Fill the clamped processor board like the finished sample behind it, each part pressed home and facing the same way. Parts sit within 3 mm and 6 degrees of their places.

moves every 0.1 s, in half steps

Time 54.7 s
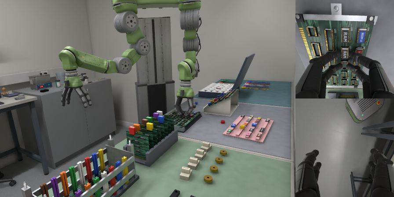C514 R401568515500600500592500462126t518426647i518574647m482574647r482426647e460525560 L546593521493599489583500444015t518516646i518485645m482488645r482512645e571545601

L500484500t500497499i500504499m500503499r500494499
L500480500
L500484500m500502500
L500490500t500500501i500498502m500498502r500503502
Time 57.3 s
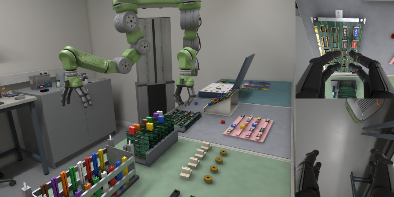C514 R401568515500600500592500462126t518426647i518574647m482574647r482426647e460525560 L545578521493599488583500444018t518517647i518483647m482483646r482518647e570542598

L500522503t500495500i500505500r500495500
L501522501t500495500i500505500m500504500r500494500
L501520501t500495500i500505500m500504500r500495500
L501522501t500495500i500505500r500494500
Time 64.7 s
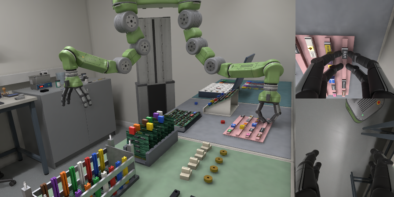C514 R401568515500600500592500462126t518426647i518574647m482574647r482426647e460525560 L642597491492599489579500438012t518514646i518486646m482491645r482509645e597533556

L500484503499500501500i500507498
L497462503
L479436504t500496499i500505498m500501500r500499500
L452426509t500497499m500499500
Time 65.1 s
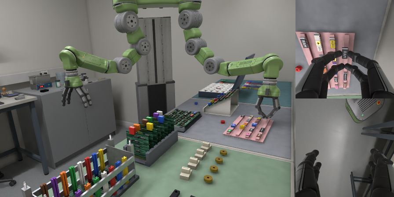C514 R401568515500600500592500462126t518426647i518574647m482574647r482426647e460525560 L640588491492599488579499438012t518514646i518486646m482493645r482507645e596533557

L417444510500498500500
L390474511i500504499
L376494514501498501500r500501500
L373500514501498501500r500500499
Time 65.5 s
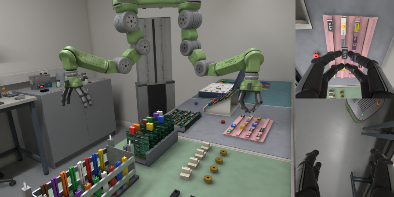C514 R401568515500600500592500462126t518426647i518574647m482574647r482426647e460525560 L617583494492599488580499440012t518514646i518486647m482492645r482508645e584537564

L373500514i500505498
L374500513501498501500t500496499i500506498m500501500r500499500
L374500513500498503500i500507498m500502500r500498500
L376502514500498503500t500495499
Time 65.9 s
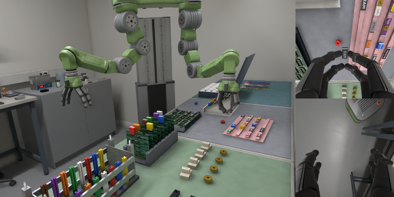C514 R401568515500600500592500462126t518426647i518574647m482574647r482426647e460525560 L591583496493599488581499441012t518514647i518486646m482492645r482507645e574541573

L376502514500498503500t500496498i500506498
L376500514501498501500t500496499i500504499m500500499r500501500
L373500514501496501500t500497499m500499500
L373500514t500498499i500503499r500502500
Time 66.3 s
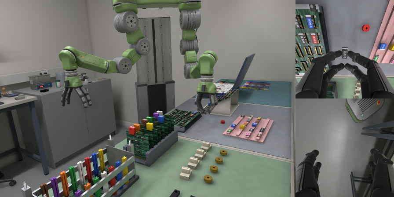C514 R401568515500600500592500462126t518426647i518574647m482574647r482426647e460525560 L565583498493599489582499443012t518514647i518486647m482492645r482508645e568542579

L373500514500498503500m500498501r500502501
L377502513500498503500i500503499
L383508513i500502499
L397514513500498503500
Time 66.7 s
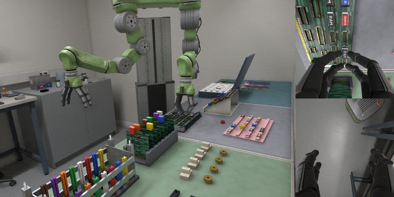C514 R401568515500600500592500462126t518426647i518574647m482574647r482426647e460525560 L540584501493599489583499444013t518514647i518485647m482491646r482510646e565543579

L428522510
L462528507i500504499
L486520503i500505498m500501499r500498499
L499508501499500501500t500497499i500506498m500502499
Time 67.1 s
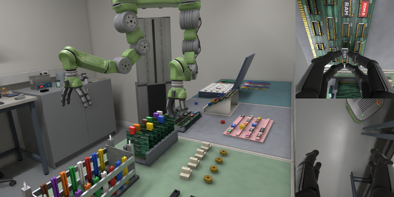C514 R401568515500600500592500462126t518426647i518574647m482574647r482426647e460525560 L532589501493599489583500444012t518514646i518485647m482491645r482509645e563544579

Li500505498
Lt500496499i500505498r500498499
Lm500501500
Lr500499500
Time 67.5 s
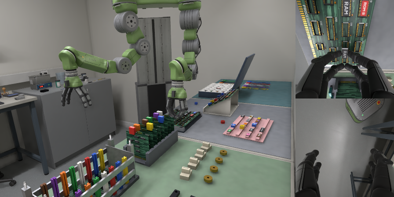C514 R401568515500600500592500462126t518426647i518574647m482574647r482426647e460525560 L532589501492599488583500444012t518514647i518486646m482492645r482507645e564544579

hold
L503500503t500497499
Li500504499m500499500r500501500
Lt500498499i500503499
L503498503
Li500503499m500498501r500502501
Lm500499501r500501501
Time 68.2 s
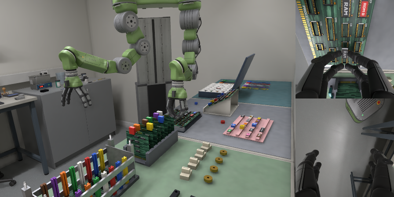C514 R401568515500600500592500462126t518426647i518574647m482574647r482426647e460525560 L532589501492599488583500444012t518514647i518485646m482491645r482509645e564544579

Lt500497499i500505499m500501500r500499500
Lt500496499i500505498m500502499
Lt500497499m500501499
Li500504499r500501500
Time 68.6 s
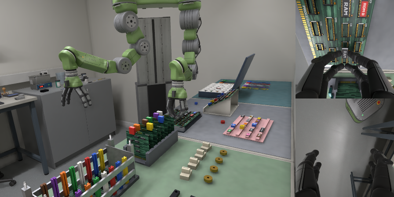C514 R401568515500600500592500462126t518426647i518574647m482574647r482426647e460525560 L532589501492599488583500444012t518514647i518486646m482492645r482508645e564544579

Lt500498499i500503499m500499500
Lm500498501
Li500503499
Li500504499m500500501
Lt500496499i500505498m500502499r500498499
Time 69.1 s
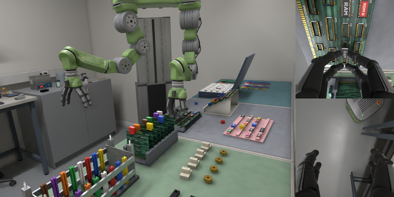C514 R401568515500600500592500462126t518426647i518574647m482574647r482426647e460525560 L532589501492599488583500444012t518514647i518485647m482491646r482509645e564544579

hold
hold
L504502507t500498499i500504499m500499500r500500501
L507506510i500503499m500499501r500501501
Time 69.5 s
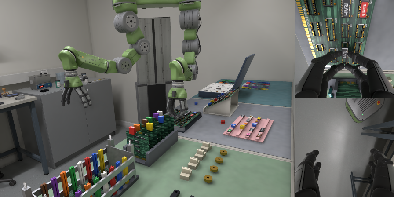C514 R401568515500600500592500462126t518426647i518574647m482574647r482426647e460525560 L533589502492599488583500444012t518514647i518486646m482492645r482508645e564544579

L507510510m500498501
L504512507r500501500
L503512506i500502499
L501510504r500501500
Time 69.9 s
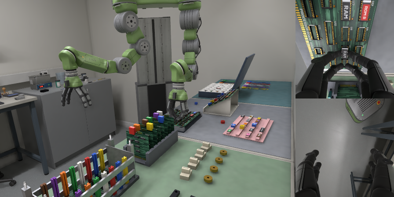C514 R401568515500600500592500462126t518426647i518574647m482574647r482426647e460525560 L533592503492599488583500444013t518514647i518485646m482490646r482509646e564545581

L501506501i500503499
L501504501m500501500r500499500
L501502501t500499500i500501500
L501502501t500501500i500499500m500499500r500501500
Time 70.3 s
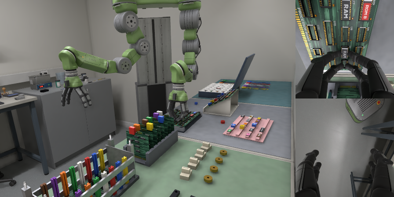C514 R401568515500600500592500462126t518426647i518574647m482574647r482426647e460525560 L533593503492599488583500444013t518514647i518485647m482491646r482509646e565545581

Lt500502500m500498500r500502500
Lt500503500i500498500m500497500r500503500
Lt500503500i500497500m500496500r500503500
Lt500503500i500496500r500503500
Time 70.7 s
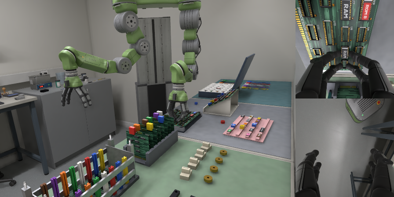C514 R401568515500600500592500462126t518426647i518574647m482574647r482426647e460525560 L533593503492599488583500444017t518517646i518483646m482488646r482511646e565545581

Lt500503500i500496500
Li500496500
L501492504t500502500r500501500
L500484503t500498500i500501501m500501501r500499501
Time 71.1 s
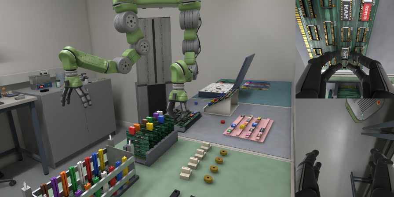C514 R401568515500600500592500462126t518426647i518574647m482574647r482426647e460525560 L533592503492599488583500444024t518519646i518479646m482486646r482513646e565545581

L501482501t500496500i500504500m500503501r500497501
L500482500i500504500
L500488500t500496500i500505500m500504500r500496500
L500494500t500496500i500505500m500505500r500495500
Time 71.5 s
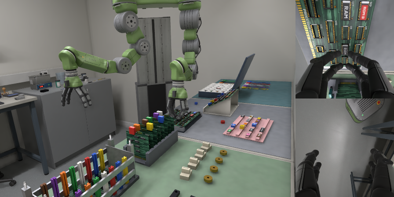C514 R401568515500600500592500462126t518426647i518574647m482574647r482426647e460525560 L533589503492599488583500444014t518514646i518484647m482490647r482510647e564545580

L501500501t500496500i500505500m500505500r500495500
L500502500t500496500i500505500m500505500r500495500
L501506501t500496500i500505500m500504500
L501510501t500496500i500505500
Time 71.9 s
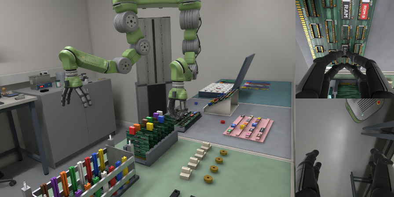C514 R401568515500600500592500462126t518426647i518574647m482574647r482426647e460525560 L533590502492599488583500444003t518509646i518490647m482493647r482507647e564545580

L501512504t500496500i500505500
L501512504t500496500i500505500
L501518504t501500500i500501500m500504499r500496499
L504524504t500496498i500506497m500509496r500491496
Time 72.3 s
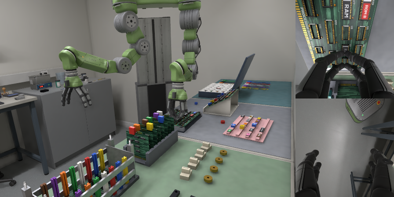C514 R401568516500600500592500462126t518426647i518574647m482574647r482426647e460525560 L533591503492599488583499444000t518508647i518492647m482494648r482507648e564545580

L504530504
L504534507
L504532507
hold
hold
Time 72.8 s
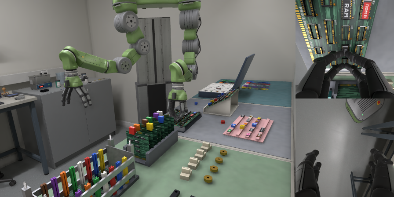C514 R401568516500600500592500462126t518426647i518574647m482574647r482426647e460525560 L533592503493599487583499444000t518507645i518491645m482494647r482506647e564545580

L504512507
L508492506
L531466494t501500499i500503499m500503497r500497497
L559444480t501506500i500496500m500494499r500506499
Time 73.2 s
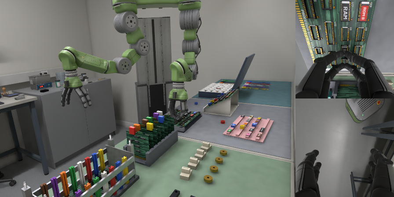C514 R401568515500600501592500462126t518426647i518574647m482574647r482426647e460525560 L535589502493599489583500444000t518506645i518492646m482494647r482506647e564545580

L589456467t500512501i500490500m500488499r500511499
L606482459t500510501i500490501m500489500r500511500
L614496453500502500500i500493501
L616498449
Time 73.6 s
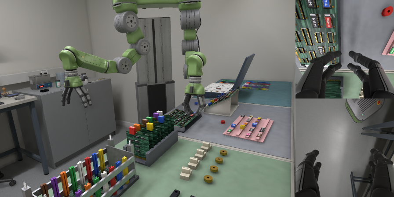C514 R401568515500600500592500462126t518426647i518574647m482574647r482426647e460525560 L555583494491599488583501444018t519517646i518483646m482483646r482516646e567543575

L616500449500504497500
L614498450
L614498453499504499500
L616498455
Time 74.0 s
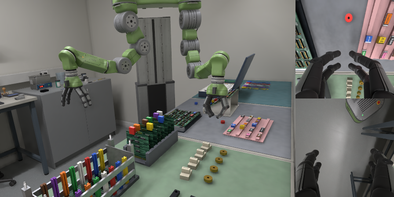C514 R401568515500600500592500462126t518426647i518574647m482574647r482426647e460525560 L579583483491599489581501442020t519518646i518482647m482482646r482518646e572540564

L616498455499504499500
L616498452
L614498450499502499500
L613500452499502499500
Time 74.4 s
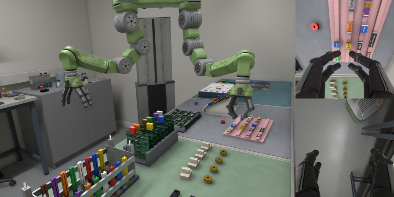C514 R401568515500600500592500462126t518426647i518574647m482574647r482426647e460525560 L603583473491599489580501440020t519518646i518482647m482482646r482518646e582534551

L605514457499504499500
L589528465
L555536479
L524534490
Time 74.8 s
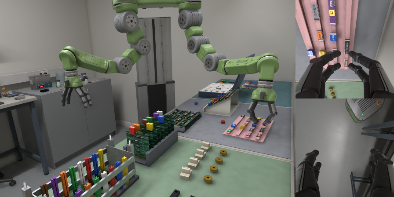C514 R401568515500600500592500462126t518426647i518574647m482574647r482426647e460525560 L622589466490599490579501438020t519518646i518482647m482482646r482518646e593527541

L504522499
hold
hold
hold
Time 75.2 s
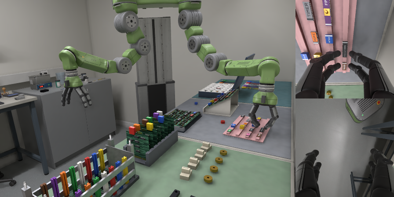C514 R401568515500600500592500462126t518426647i518574647m482574647r482426647e460525560 L622591465491599489579500438020t519518646i518482647m482482646r482518646e593527541

hold
hold
L499500501
hold
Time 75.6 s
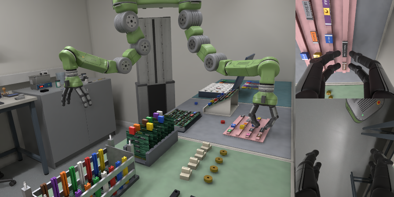C514 R401568515500600500592500462126t518426647i518574647m482574647r482426647e460525560 L622592465491599489579500438020t519518646i518482647m482482646r482518646e593527541

hold
hold
hold
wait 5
L500512500
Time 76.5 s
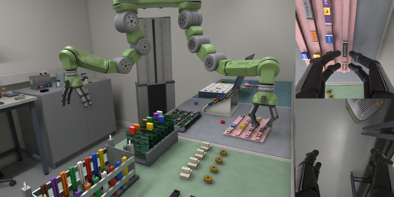C514 R401568515500600500592500462126t518426647i518574647m482574647r482426647e460525560 L622592465491599489579500438020t519518646i518482647m482482646r482518646e593527541

L500524500
L500526503
L500520503
L501512501499500499500
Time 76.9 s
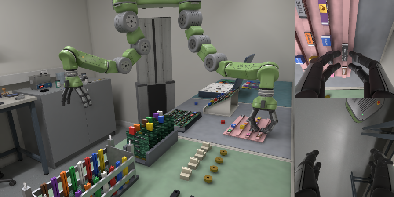C514 R401568515500600500592500462126t518426647i518574647m482574647r482426647e460525560 L622597465491599489579500438020t519518646i518482647m482482646r482518646e593527541

L500508503t500498500i500503500m500502500r500498500
Lt500496500i500505500m500504500r500496500
Lt500496500m500504500
L501504501t500499500i500502500m500502500r500498500
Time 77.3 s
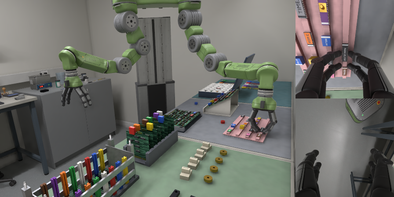C514 R401568515500600500592500462126t518426647i518574647m482574647r482426647e460525560 L622597465492599489579500439014t519515646i518485647m482485646r482515646e593527541

Lt500496499i500507498m500506498r500494498
hold
L500500503t500495498m500505498r500495498
L500482503m500503499r500497499
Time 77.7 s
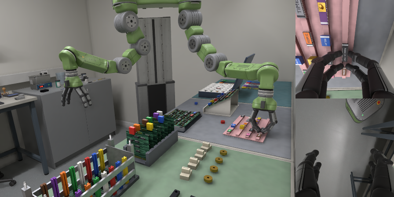C514 R401568515500600500592500462126t518426647i518574647m482574647r482426647e460525560 L622597465492599489579500438012t519514646i518486646m482491644r482510644e593527541

L497460506i500506498
L476434516500500500500t500496499i500507498
L449428531i500506498
L419446547i500507498
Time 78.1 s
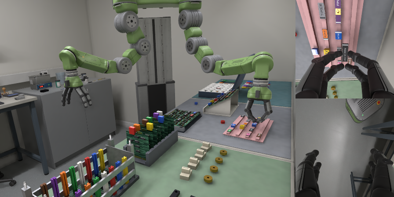C514 R401568515500600500592500462126t518426647i518574647m482574647r482426647e460525560 L616584469492599488579499439012t519514646i518486646m482492644r482508644e589529545

L395476560501498501500
L386496567
L383500567501498501500
L383502567501496501500
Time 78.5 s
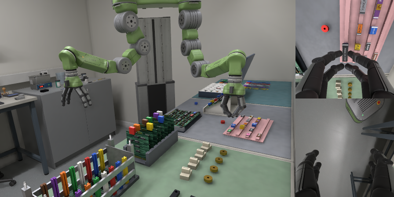C514 R401568515500600500592500462126t518426647i518574647m482574647r482426647e460525560 L592583482492599488580499440012t519514647i518486647m482492644r482508644e577538560

L384502565
L386500567501498501500
L386500567501498501500
L383502567501498501500
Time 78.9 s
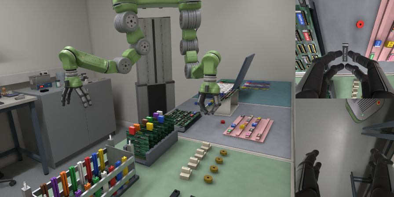C514 R401568515500600500592500462126t518426647i518574647m482574647r482426647e460525560 L568583495493599488581499442012t519514647i518486647m482492644r482508644e569542575

L383502567501496501500
L384500568
L386502567
L391508564500498503500
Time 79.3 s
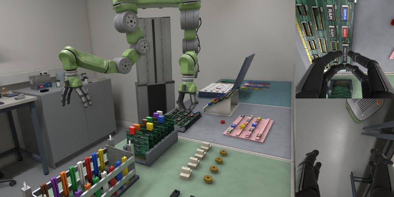C514 R401568515500600500592500462126t518426647i518574647m482574647r482426647e460525560 L544583508494599488582498443012t519514647i518486647m482492644r482508644e567544586

L402514558
L432524543
L462530524
L484522510501498501500
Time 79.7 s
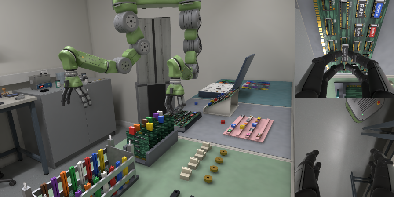C514 R401568515500600500592500462126t518426647i518574647m482574647r482426647e460525560 L531588516493599488583499444012t519514647i518486647m482492644r482508644e568545590

Lt500496499i500504499m500499501r500501501
hold
hold
Li500505498
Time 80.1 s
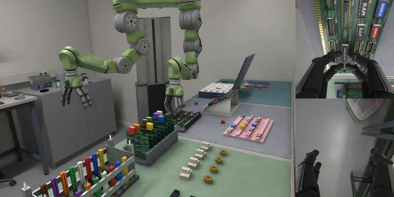C514 R401568515500600500592500462126t518426647i518574647m482574647r482426647e460525560 L531589515493599488583499445012t519514647i518486647m482491645r482509645e568545590

hold
hold
Lt500497499m500499500r500501500
Lt500498499i500504498
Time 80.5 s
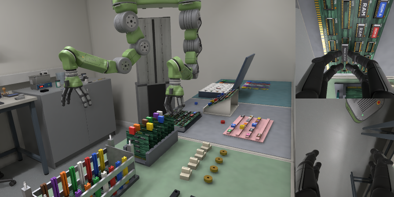C514 R401568515500600500592500462126t518426647i518574647m482574647r482426647e460525560 L531589516493599488583499445012t519514647i518486647m482490645r482510645e568545590

hold
Lt500497498i500505498m500501500
Lm500501500r500499500
hold
